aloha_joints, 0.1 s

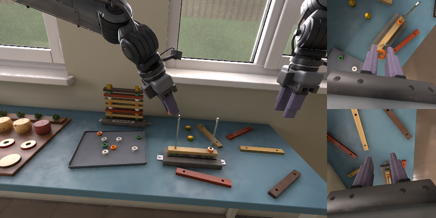R joints 90 55 -124 134 -64 -23 74, 276 -248 223, 0 0 -100, -100 0 0, 36. L joints 52 55 -99 133 -33 -42 -105, 273 88 201, 22 -43 -87, -87 -49 2, 20. Torso joints 557. Base. Camera -188 110 429, 89 0 -45, 4 -100 6
[0.901, 0.964, -1.736, 2.328, -0.572, -0.727, -1.831, 0.21, 1.564, 0.952, -2.168, 2.344, -1.117, -0.409, 1.298, 0.38, 0.557, 0.000, 0.000, 0.000]

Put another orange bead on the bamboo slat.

[0.943, 0.892, -1.714, 2.322, -0.679, -0.710, -1.760, 0.00, 1.564, 0.952, -2.168, 2.345, -1.117, -0.409, 1.299, 0.38, 0.557, 0.000, 0.000, 0.000]
